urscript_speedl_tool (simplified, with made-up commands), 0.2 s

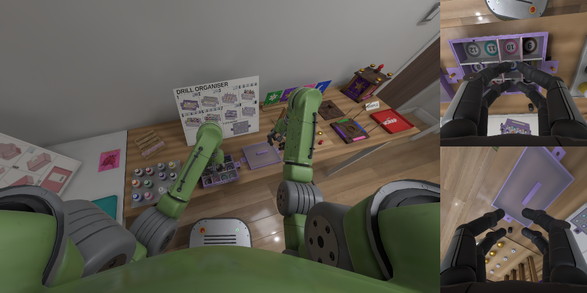R 270 575 372, 0 100 0, -80 0 60, 26, tips 18 -21 146, 18 21 147, -18 21 147, -18 -21 147. L -32 624 271, 0 100 0, -99 0 -17, 8, tips 19 12 146, 18 -12 146, -18 -12 147, -18 12 146. Base. Camera 696, 0 85 53, 100 0 0

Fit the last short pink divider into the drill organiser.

right: speedl(in_tool([0.000, 0.000, 0.000, 0.00, 0.00, 0.00]), a=5)
right: rq_move(202)
right: set_thumb([0.000, 0.000, 0.000])
right: set_index([0.000, 0.000, 0.000])
right: set_middle([0.000, 0.000, 0.000])
right: set_ring([0.000, 0.000, 0.000])
left: speedl(in_tool([-0.118, 0.227, -0.015, 0.01, 0.00, 0.70]), a=5)
left: rq_move(239)
left: set_thumb([0.000, 0.000, 0.000])
left: set_index([0.000, 0.000, 0.000])
left: set_middle([0.000, 0.000, 0.000])
left: set_ring([0.000, 0.000, 0.000])
set_base([0.000, 0.000, 0.00])
